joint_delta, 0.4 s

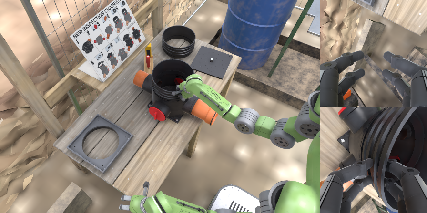R joints 2 15 44 50 18 -105 63, 683 -282 273, 37 -27 -89, 74 -49 46, 1, tips 18 -7 144, 18 11 146, -18 10 146, -18 -10 146. L joints 26 -11 50 88 44 -114 39, 552 396 322, 55 14 -82, -73 -39 -56, 33, tips 18 24 146, 18 -25 147, -18 -24 146, -18 24 147. Torso joints 690. Base. Camera 303 534 1474, 30 -46 -83, -84 -55 0

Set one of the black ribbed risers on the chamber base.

R500502498498499502499502t500498500i500501500m500501500r500498500 L500501500499500500500500t500500500i500500500m500500500r500499500 B500500500
